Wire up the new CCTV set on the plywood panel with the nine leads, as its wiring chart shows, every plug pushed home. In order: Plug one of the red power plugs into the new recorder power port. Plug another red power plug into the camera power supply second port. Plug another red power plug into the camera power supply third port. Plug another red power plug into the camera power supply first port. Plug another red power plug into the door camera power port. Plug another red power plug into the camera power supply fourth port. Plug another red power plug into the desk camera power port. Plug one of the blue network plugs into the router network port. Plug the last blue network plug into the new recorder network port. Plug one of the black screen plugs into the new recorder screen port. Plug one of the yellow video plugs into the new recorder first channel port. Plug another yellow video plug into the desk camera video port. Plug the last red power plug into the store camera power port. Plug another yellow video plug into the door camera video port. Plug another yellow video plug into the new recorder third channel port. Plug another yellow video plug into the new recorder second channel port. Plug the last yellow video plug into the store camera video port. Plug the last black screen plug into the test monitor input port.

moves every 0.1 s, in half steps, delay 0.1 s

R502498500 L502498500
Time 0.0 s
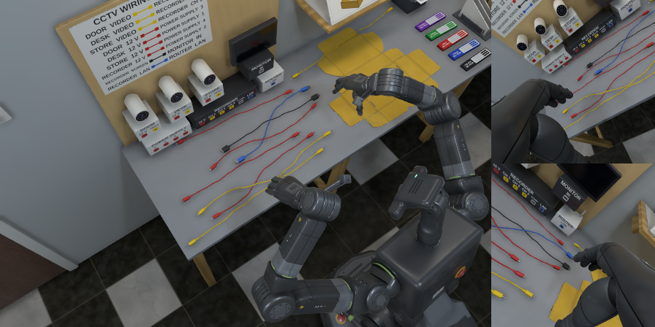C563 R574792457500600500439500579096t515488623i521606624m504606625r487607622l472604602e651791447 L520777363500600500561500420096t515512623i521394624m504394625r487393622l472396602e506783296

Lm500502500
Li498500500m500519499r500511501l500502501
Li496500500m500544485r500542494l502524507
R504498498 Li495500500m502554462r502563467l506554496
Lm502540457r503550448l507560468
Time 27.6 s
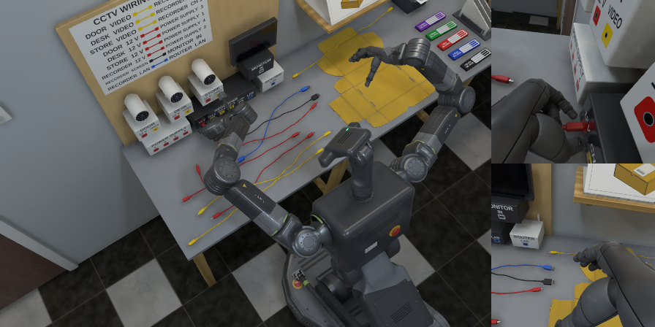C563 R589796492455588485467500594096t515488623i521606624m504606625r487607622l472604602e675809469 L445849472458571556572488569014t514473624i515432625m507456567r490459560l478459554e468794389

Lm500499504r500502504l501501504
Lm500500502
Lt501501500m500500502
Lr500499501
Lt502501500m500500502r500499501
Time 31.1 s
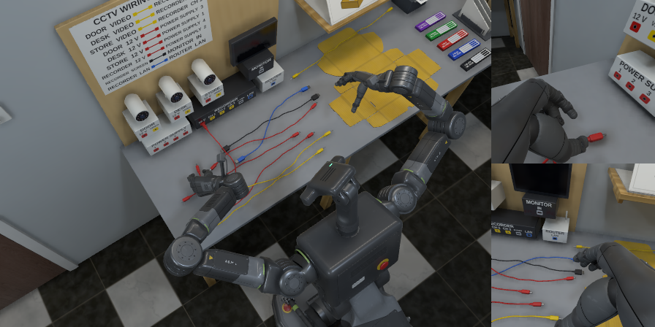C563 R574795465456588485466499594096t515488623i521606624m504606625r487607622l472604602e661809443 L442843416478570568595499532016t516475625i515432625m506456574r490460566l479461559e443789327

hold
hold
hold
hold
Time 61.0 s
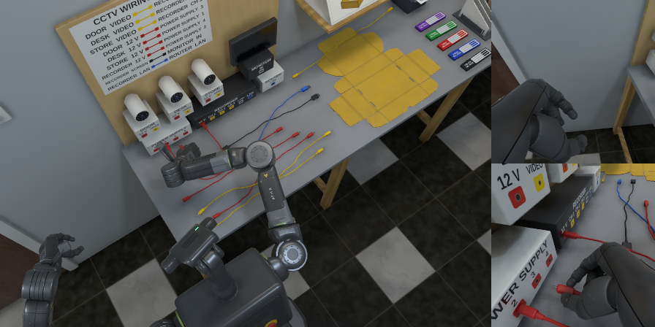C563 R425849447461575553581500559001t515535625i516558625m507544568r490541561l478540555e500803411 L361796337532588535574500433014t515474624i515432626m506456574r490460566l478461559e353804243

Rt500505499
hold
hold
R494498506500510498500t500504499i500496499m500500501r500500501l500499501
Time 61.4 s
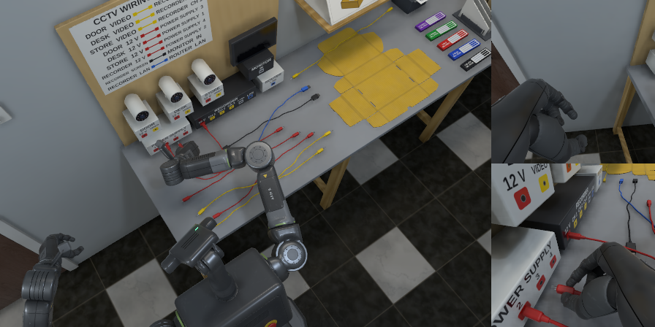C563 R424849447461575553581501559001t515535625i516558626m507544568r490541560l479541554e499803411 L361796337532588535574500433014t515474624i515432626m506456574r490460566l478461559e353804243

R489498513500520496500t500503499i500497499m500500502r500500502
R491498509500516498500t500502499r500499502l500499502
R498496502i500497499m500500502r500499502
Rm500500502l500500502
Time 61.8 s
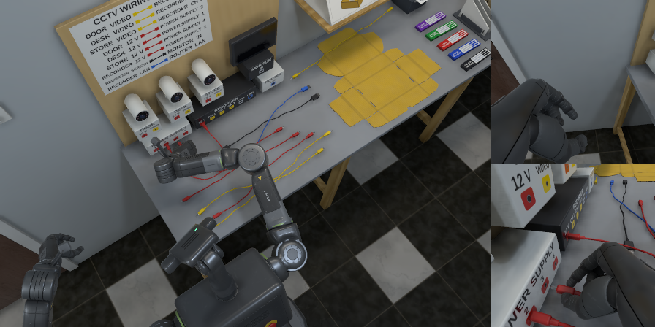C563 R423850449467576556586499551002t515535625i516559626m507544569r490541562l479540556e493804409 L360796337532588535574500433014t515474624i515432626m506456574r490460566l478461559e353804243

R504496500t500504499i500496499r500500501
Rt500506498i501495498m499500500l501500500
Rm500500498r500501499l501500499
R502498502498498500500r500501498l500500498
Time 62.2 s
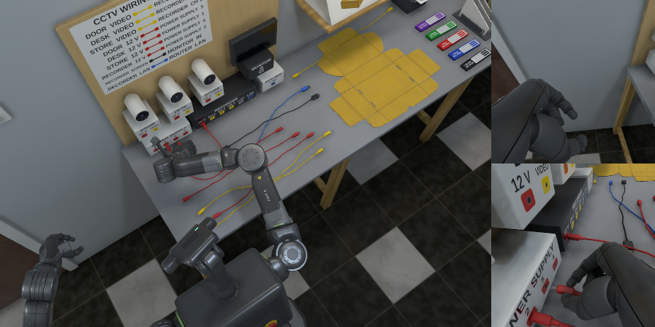C563 R423849449467576557586499551001t515535624i516558626m506544571r490541563l478540557e493804409 L361796337532588535574500433014t515474624i515432626m506456574r490460566l478461559e353804243

R502498504498496500500i501494499m500500498
R501498508t501508498i501492498m500500498r500500498l500501498
R497498508i501491497m500500497r500500497l501501498
R497498508i501492497m500500497l501501498
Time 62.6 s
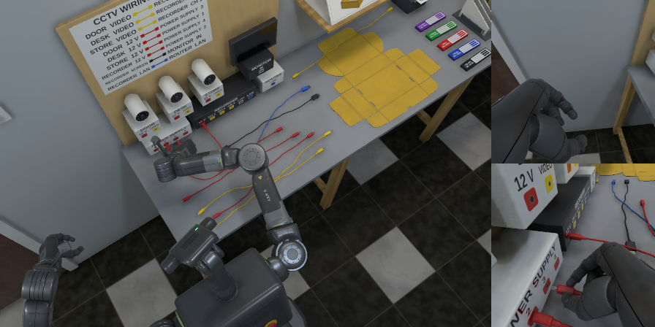C563 R423849450466576555585500552001t515535624i516558626m506544568r490541561l478540555e494804409 L361796337532588535574500433014t515474624i515432626m506456574r490460566l478461559e353804243

R497498508t501507498i501494498r499501498
R499498508t501506499i501495499
R498498504r499500500
Ri501494498m500500501r500500501
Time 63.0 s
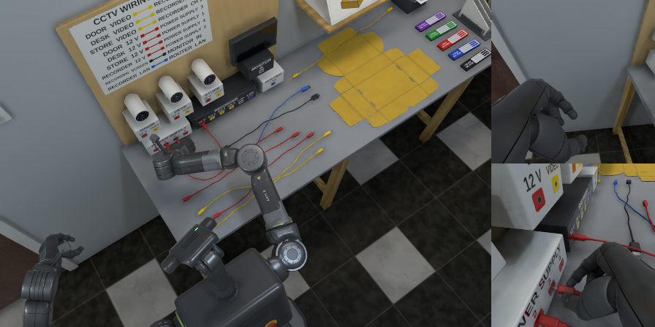C563 R421849452466576555585500552001t514535624i516558626m507544566r490542558l479541553e493804409 L361796337532588535574500433014t515474624i515432626m506456574r490460566l478461559e353804243

R500498502l500500501
Rt502505498i501495498
Rt502505499m500500501r500500501
Rt502504499
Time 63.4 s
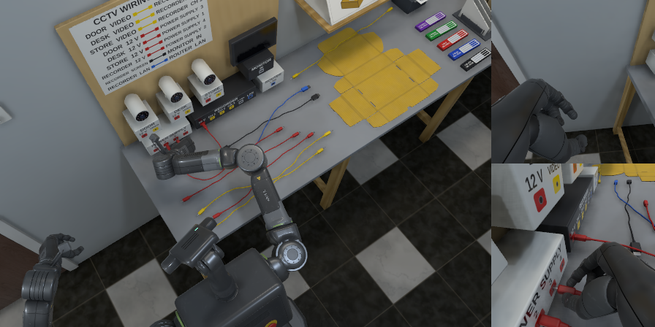C563 R421849452466576555585500552001t514536624i516558626m507544567r490542559l478541554e493804409 L361796337532588535574500433014t515474624i515432626m506456574r490460566l478461559e353804243

R500496502t502508498i501491498
R498494502500502502500t503513496i502486496m500500499r500500499l500500499
R496494502496508506500t504522491i504477490
R494496504495516510500t506530486i506470484m500500498r500501498
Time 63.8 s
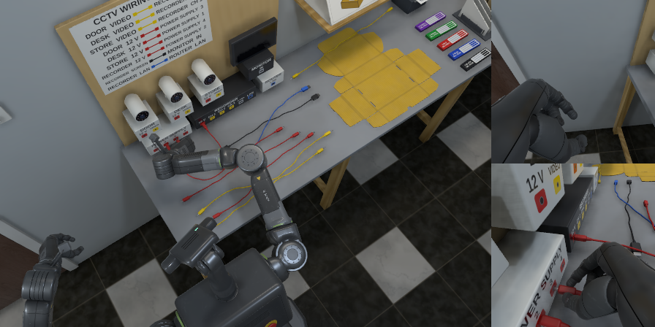C563 R421849452466576555585500552000t514536624i516558626m507544567r490542560l478541554e492804409 L361796337532588535574500433014t515474624i515432626m506456574r490460566l478461559e353804243

R491498507493520513500m500500497r500501498l501501498
R491498509493520513500r500501498
R491498511497514508500m500501498
R493500511498506506500t508528487i506470485r500501499l500500499
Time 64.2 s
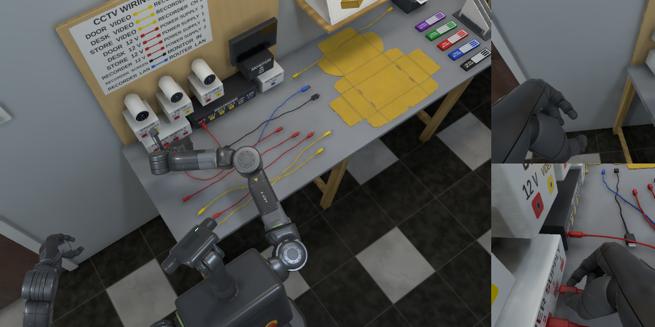C563 R420849453468576556591509540000t512538623i516558626m507544564r490543557l479542552e489805407 L361796337532588536574500433014t515474624i515432626m506456574r490460566l478461559e353804243

R493500511500502504500
hold
hold
Rt509527487
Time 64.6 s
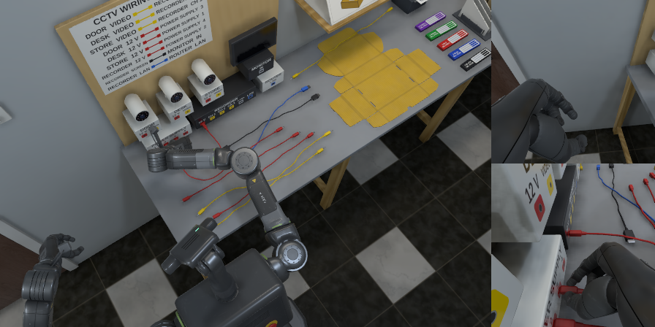C563 R419848454468576556592511537000t512538623i516558626m507545563r490543556l478542551e487806407 L361796337532588536574500433014t515474624i515432626m506456574r490460566l478461559e352804243

hold
R500500504
R502498500500500500500
R504498498t505514495i503484494
Rt499500500i500501500
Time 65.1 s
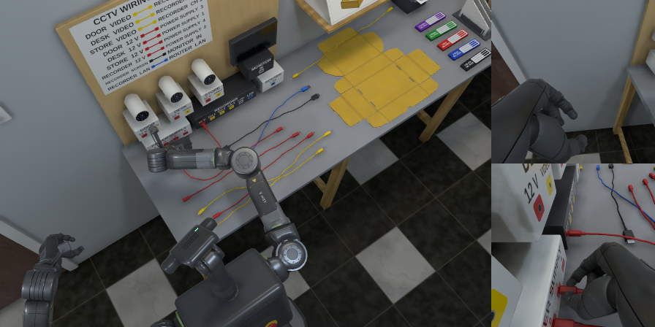C563 R419848454469577556592510537000t513538623i516558626m507545563r490543556l478542551e487806407 L360796337532588535574500433014t515474624i515432626m506456574r490460566l478461559e352804243

Rt499500500
Rt499499500i499501500
R502498500t500499500i500501500
Rt500498499i500502499
Rt501491500i499508499m500498503r500498503l500499503
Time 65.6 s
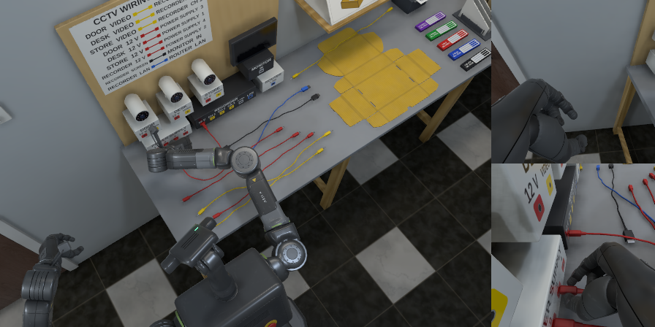C563 R419848454468576556592511537003t512535624i516561626m507545563r490543556l478542551e487806407 L361796337532588535574500433014t515474624i515432626m506456574r490460566l478461559e352804243

Rt502491500m500499503r500499504
Rt502493501i499504500m500499507r500498506l501498506
Rt502497501r500500504
Ri500499500r500500503l500500503
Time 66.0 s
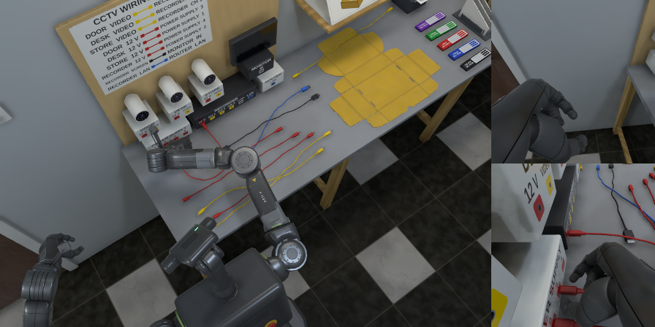C563 R419848454468576556592511537014t514527624i515568625m507543569r490541562l479540556e488806407 L361796337532588535574500433014t515474624i515432626m506456574r490460566l478461559e353804243

Rm499500502r500500502l500500502
Rm499500502l500500502
Rm500500502r500499501
Rm500500502r500499501
Rm500500502r500499501
Rr500499501
R506496496t500499500i500501500
R517484481e512484501
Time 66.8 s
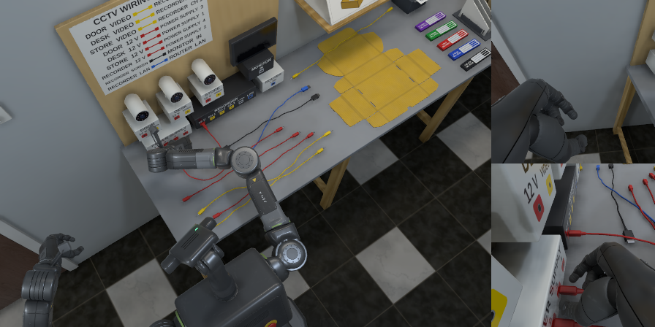C563 R419848454468576556592511537015t515526625i515568625m506543573r490540565l479539559e488805407 L361796337532588535574500433014t515474624i515432626m506456574r490460566l478461559e353804243

R527472462500498500500e526460500
R536470447500488502500e544440500
R539482439500476502500i500499500e561452507
R537490441502468500500e567470511
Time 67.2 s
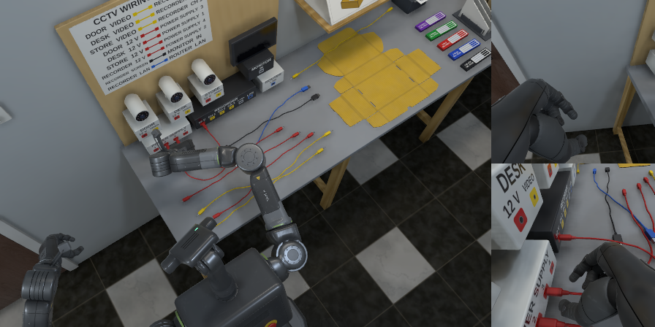C563 R423844447466576556591511541016t514525625i515569625m506543574r490540566l479539559e493798407 L361796337532588535574500433014t515474624i515432626m506456574r490460566l478461559e353804243

R532496447502462500500e567482511
R527498456502462502500
R525498458502462502500
R523500462502462500500
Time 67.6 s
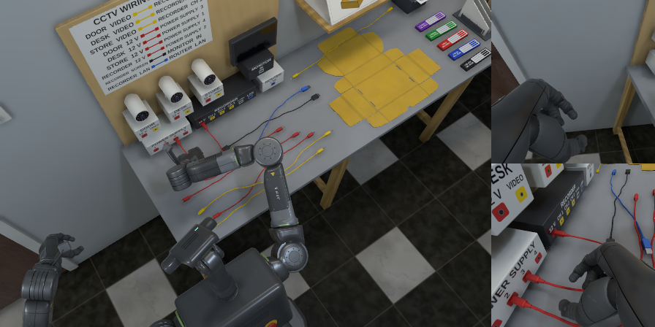C563 R430843435452574547577511562016t514525625i515568625m506543574r490540566l479539559e508793409 L361796337532588536574500433014t515474624i515432626m506456574r490460566l478461559e353804243

R519498466504462502500
R516498471502462502500
R514498473502462502500e563518507
R512496475502462502500
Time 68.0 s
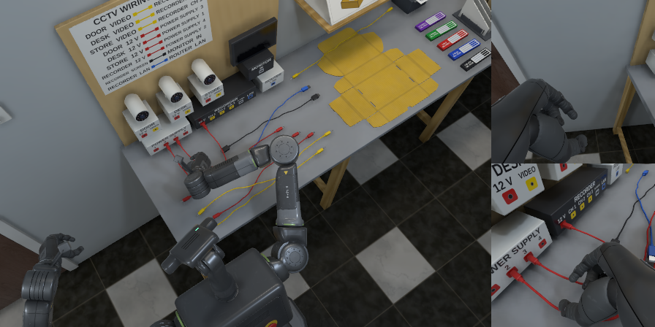C563 R433843427441573533557509581016t514525625i515568625m506543574r490540566l479539559e520793411 L361796337532588535574500433014t515474624i515432626m506456574r490460566l478461559e353804243

R512498477504462502500
R512496477504460502500
R514498475504460502500
R512498477502462502500
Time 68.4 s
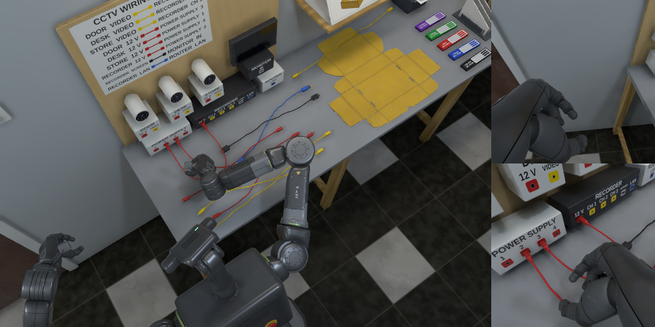C563 R434843422433572517532508594016t514525625i515568625m506543574r490540566l479539559e533797411 L361796337532588536574500433014t515474624i515432626m506456574r490460566l478461559e352804243

R510498477502462502500
R510498477502462502500
R510498475504462502500
R512498475504462502500e553514486
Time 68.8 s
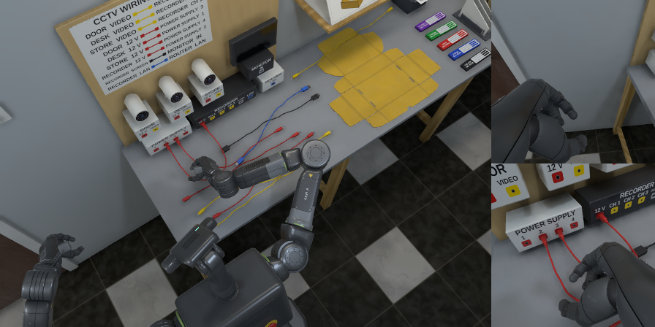C563 R436843416430571499505506600016t514525625i515568625m506543574r490540566l479539559e545801409 L361796337532588535574500433014t515474624i515432626m506456574r490460566l478461559e353804243

R510498475502462502500e549510486
R510496477502462504500e543512485
R508498477502462502500
R510498477502462502500
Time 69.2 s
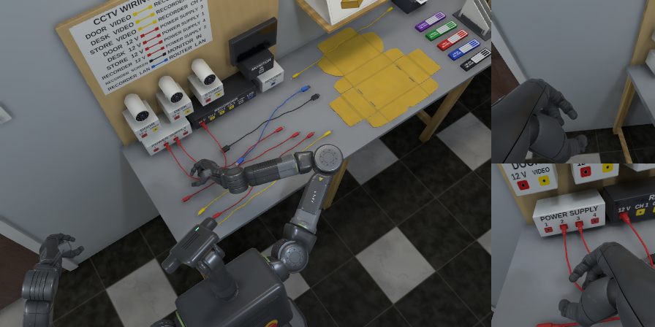C563 R438843410432571482478503597016t514525625i515568625m506543574r490540566l479539559e555804406 L361796337532588535574500433014t515474624i515432626m506456574r490460566l478461559e353804243

R508498477502462502500
R508500479504468502500
R507502483504474502500
R505516488502482502500
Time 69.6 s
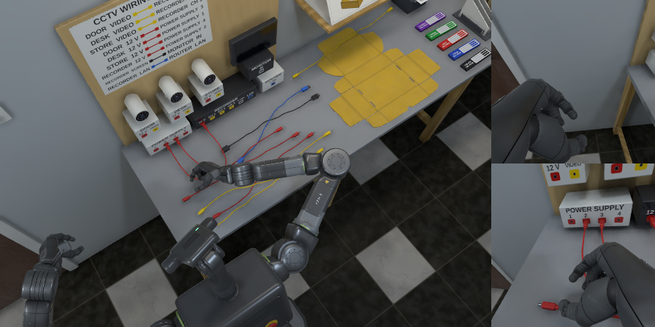C563 R440843405438571466453501588016t514525625i515568625m506543574r490540566l479539559e560806403 L361796337532588535574500433014t515474624i515432626m506456574r490460566l478461559e352804243

R502530494
R502524498
R502508498
hold
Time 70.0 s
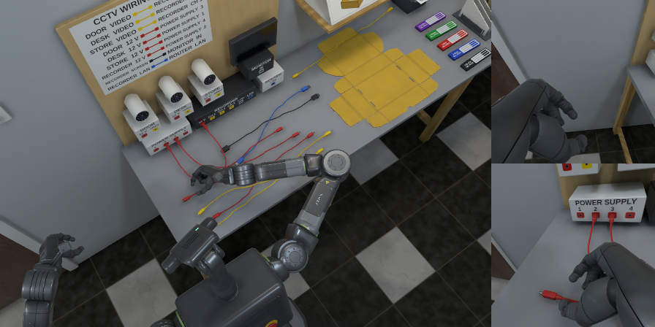C563 R440848404440570462446500584016t514525625i515568625m506543574r490540566l479539559e561808403 L361796337532588535574500433014t515474624i515432626m506456574r490460566l478461559e352804243

R502498498500498500500
hold
hold
hold
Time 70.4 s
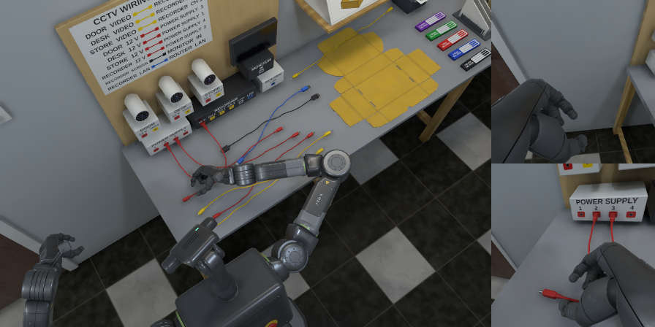C563 R440848403440570461446500584016t514525625i515568625m506543574r490540566l479539559e561808403 L361796337532588535574500433014t515474624i515432626m506456574r490460566l478461559e353804243

R483508491502502496500e473486512
R467518483505502492500
R458524477507502489500
R462528479507502489500t501503500i500498500
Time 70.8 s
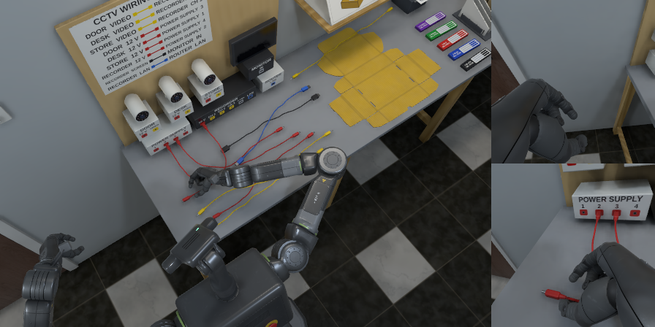C563 R437850402442573463446500584016t514525625i515568625m506543574r490540566l479539559e556806406 L361796337532588535574500433014t515474624i515432626m506456574r490460566l478461559e353804243

R475528484t500509500i500492500
R487526491t500503500i500496500
R498516496t501510497i501490497m500500499r500501499l500500499
Rt500503500i501496500m500501501r500501500l500499500
